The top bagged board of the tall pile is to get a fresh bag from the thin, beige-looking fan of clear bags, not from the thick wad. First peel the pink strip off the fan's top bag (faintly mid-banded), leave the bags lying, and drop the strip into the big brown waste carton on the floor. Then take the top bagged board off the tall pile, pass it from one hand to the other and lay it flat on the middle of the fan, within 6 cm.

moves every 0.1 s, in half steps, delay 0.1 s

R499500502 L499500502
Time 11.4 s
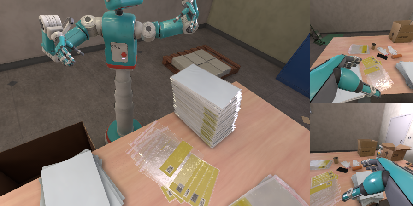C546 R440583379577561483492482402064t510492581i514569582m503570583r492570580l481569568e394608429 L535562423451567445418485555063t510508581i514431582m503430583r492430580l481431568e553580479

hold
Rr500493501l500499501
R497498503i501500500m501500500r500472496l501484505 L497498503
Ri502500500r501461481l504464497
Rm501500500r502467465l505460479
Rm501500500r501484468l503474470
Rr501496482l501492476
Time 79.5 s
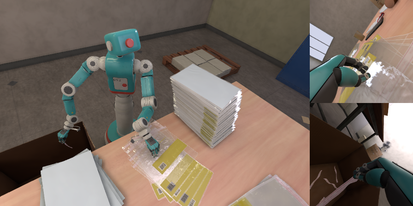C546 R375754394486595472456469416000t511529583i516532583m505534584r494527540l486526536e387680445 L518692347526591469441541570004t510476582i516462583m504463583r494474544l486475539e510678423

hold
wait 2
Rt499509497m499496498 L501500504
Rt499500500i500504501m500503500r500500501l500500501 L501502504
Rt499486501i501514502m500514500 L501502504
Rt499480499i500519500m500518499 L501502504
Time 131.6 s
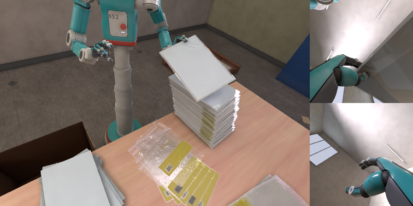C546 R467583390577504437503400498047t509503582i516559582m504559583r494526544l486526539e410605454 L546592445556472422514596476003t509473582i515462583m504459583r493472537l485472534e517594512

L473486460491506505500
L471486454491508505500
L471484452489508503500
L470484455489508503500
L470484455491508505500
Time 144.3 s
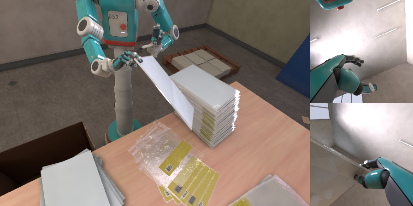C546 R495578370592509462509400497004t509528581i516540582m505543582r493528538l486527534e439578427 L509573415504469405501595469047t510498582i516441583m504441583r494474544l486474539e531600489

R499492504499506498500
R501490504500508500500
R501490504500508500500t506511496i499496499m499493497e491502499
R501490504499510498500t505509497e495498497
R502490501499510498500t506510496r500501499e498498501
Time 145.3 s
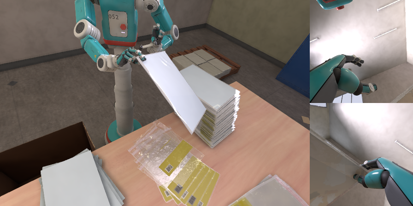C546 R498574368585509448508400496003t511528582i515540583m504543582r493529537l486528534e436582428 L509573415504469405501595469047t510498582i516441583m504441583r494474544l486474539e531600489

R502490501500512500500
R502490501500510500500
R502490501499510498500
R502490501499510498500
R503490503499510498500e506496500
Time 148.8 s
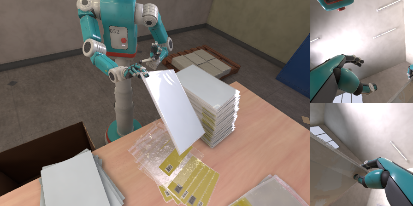C546 R501590366572508431506400494003t510528582i515539582m504542582r493529537l486528534e439602430 L509593415504469405501595469047t510498582i516441583m504441583r494474544l486474539e526619491

R495538504e502544499 L499540502e496544499
R497536503e501542498 L497538503e496544499
R497540505e501544498 L497540503e496544499
R497540505e501544498 L499540502e496544499
R497540503e501544498 L499542502e496544499
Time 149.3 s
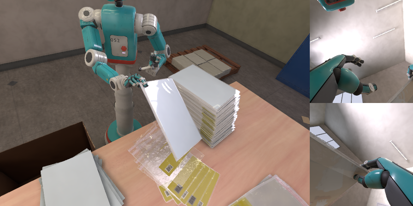C546 R501601366572508431506400494003t510528582i515539582m504542582r493529537l486528534e439615430 L509604415504469405501595469047t510498582i516441583m504441583r494474544l486474539e525631492

R497540503e501544498 L497540503e496546499
R497542503e501546498 L497542503e494546500
R497542505e502546499 L499544502e494546500
R497540505e502546499 L499542502e495544497
R497538503e501544498 L499540502e495544497
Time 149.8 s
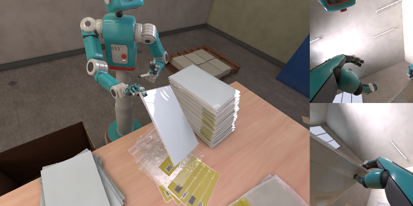C546 R501613366572508431506400494003t510528582i515539582m504542582r493529537l486528534e439627429 L509615415504469405501595469047t510498582i516441583m504441583r494474544l486474539e523642492

R497540503e501544498 L499542502e495544497
R497540503e501544498 L496542501e495544497
R497538505e501544498 L496538501e495544497
R497538505e501544498 L499538502e496544499
R497538503e501546498 L499540502e496544499
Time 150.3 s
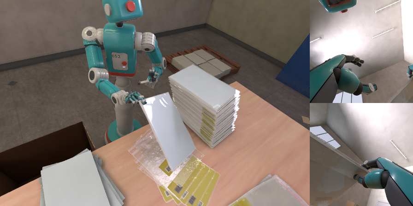C546 R501624366572508431506400494003t510528582i515539582m504542582r493529537l486528534e439640429 L509626414504469405501595469047t510498582i516441583m504441583r494474544l486474539e522653492

R497540503e501546498 L499542502e494546500
R497540503e501546498 L497540503e492546500
R497536505t505511496i499496499e501546498 L497538503e492544500
R497530505e501544498 L499532502e493544498
R497522503e501538496 L499522502e493538498
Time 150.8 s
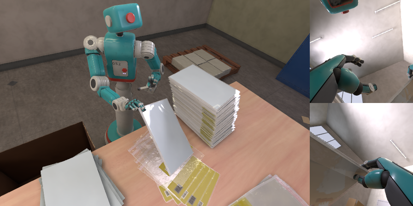C546 R501634367572508431506400494004t510528582i515540583m504542582r493529537l486528534e439653429 L509637415504469405501595469047t510498582i516441583m504441583r494474544l486474539e520665493

R499512502e501522498 L499512502e493526498
Le493512498
R497498505
hold
L497502503
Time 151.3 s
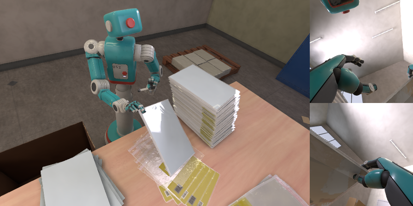C546 R501636367572508431506400494004t511528582i515540583m504542582r493529537l486528534e439658429 L509639415504469405501595469047t510498582i516441583m504441583r494474544l486474539e519670493

Rt503512495
hold
hold
L499504502
Re501508498 L499510502e493514498
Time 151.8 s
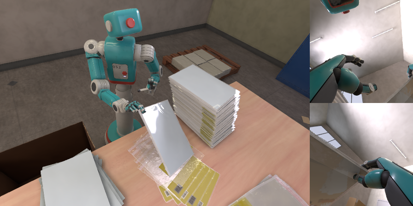C546 R501637367572508431506400494004t510528582i515540583m504542582r493529537l486528534e439658429 L509640415504469405501595469047t510498582i516441583m504441583r494474544l486474539e519670493

Re501514496 L498516501e491522497
R497496503e502518493 L498518501e493526496
Re502520493 L499522502e495526497
R499496502e501524491 L499528502e493530498
Re503526491 L499532502e493534498
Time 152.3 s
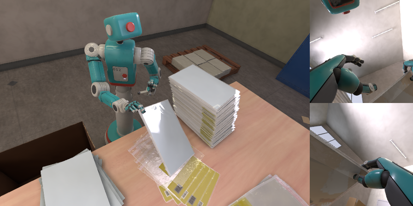C546 R501636367572508431506400494004t510528582i515540583m504542582r493529537l486528534e439662428 L509645415504469405501595469047t510498582i516441583m504441583r494474544l486474539e517675493

Re505530490 L499534502e495538497
Re505532488 L497538503e495540497
Re505532488 L496540501e495542497
Re507530488 L498542501e495542497
Re507530488 L499544502e495542497
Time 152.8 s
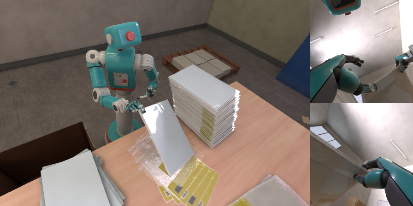C546 R501636367572508431506400494004t510528582i515540583m504542582r493529537l486528534e440671426 L509655415504469405501595469047t510498582i516441583m504441583r494474544l486474539e516684494

Re509530487 L499544502e495542497
Re508528485 L499544502e495542497
Re508526485 L499544502e497542497
R497498503e510526484 L499544502e497542497
Re510526486 L498542501e495542497
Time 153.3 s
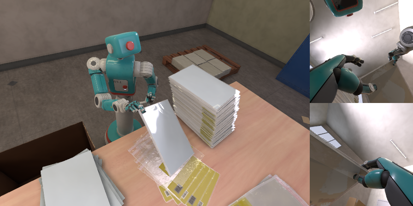C546 R501636367572508431506400494004t510528582i515540583m504542582r493529537l486528534e442679423 L509667415504469405501595469047t510498582i516441583m504441583r494474544l486474539e514695494

Re510524486 L498538501e495542497
Re510522484 L499536502e495540497
Re510522484 L499534502e498540499
Re509518487 L499530502e497538497
R497500503e507514489 L499526502e495532497
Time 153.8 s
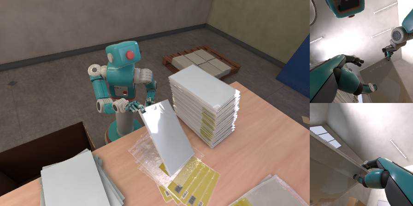C546 R501636367572509431506400494004t510528582i515540583m504542582r493529537l486528534e445685419 L509677415504469405501595469047t510498582i516441583m504441583r494474544l486474539e513705494

Re506512492 L497522503e495524497
Re504508493 L497518503e497520497
R499500502 L499512502e497516497
Rt502511496 L499508502e497512497
Le497506497
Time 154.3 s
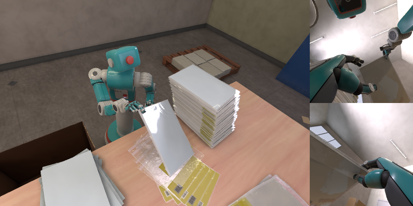C546 R501637367572508431506400494004t510528582i515540583m504542582r493529537l486528534e446688417 L509682415504469405501595469047t510498582i516441583m504441583r494474544l486474539e512711494

hold
hold
Rt504512495i500496499
hold
hold
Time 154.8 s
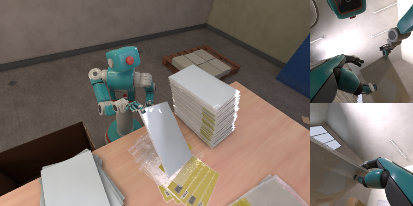C546 R501637367572508431506400494004t509528582i515540583m504542582r493529537l486528534e446688417 L509683415504469405501595469047t510498582i516441583m504441583r494474544l486474539e512711494

Re492496494
Re479492487
Re472488483
Re472486483
Re472484483
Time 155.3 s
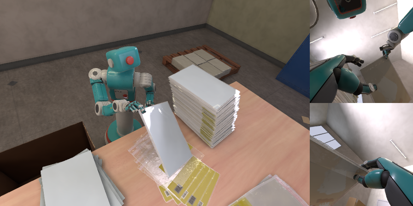C546 R501637367572508431506400494004t510528582i516540583m504542582r493529537l486528534e443687415 L509683415504469405501595469047t510498582i516441583m504441583r494474544l486474539e512711494

Re472480483
Re473478485
Re473476487
Rt505512495e473472487
Re473468487
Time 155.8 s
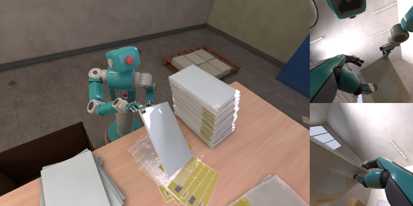C546 R501637367572508431506400494004t510528582i516540583m504542582r493529537l486528534e435682411 L509683415504469405501595469047t510498582i516441583m504441583r494474544l486474539e512711494

Re471460488
Re472454490
Re475448493
Re478442496
Re482438501
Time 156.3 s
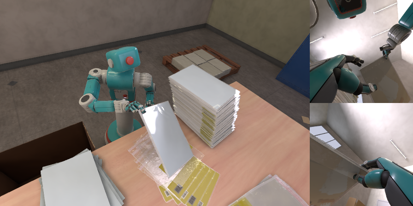C546 R501637367572508431506400494004t510528582i516540583m504542582r493529537l486528534e428670408 L509683415504469405501595469047t510498582i516441583m504441583r494474544l486474539e512712494

R498498501
R500500500
R503504497500502500500
R506504494
R512504490
